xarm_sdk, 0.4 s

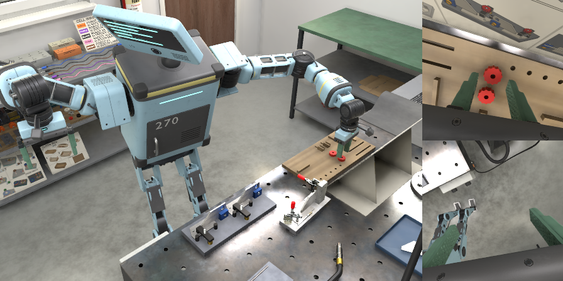R 337 -482 426, 0 0 -100, 0 -100 0, 110. L 395 602 61, 0 0 -100, 26 -97 0, 44. Base. Camera 1329 -505 1125, -71 37 -59, 48 88 -2
right.set_servo_cartesian([336.6, -481.8, 425.5, -179.9, 0.0, 0.0])
right.set_gripper_position(850)
left.set_servo_cartesian([395.5, 602.1, 60.7, -179.9, 0.0, 15.1])
left.set_gripper_position(341)
base.move(0.0, 0.0, 0.0)

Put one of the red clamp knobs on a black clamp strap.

right.set_servo_cartesian([336.6, -481.7, 425.5, -179.9, 0.0, 0.0])
left.set_servo_cartesian([395.7, 601.4, 43.1, -179.9, 0.0, 15.1])
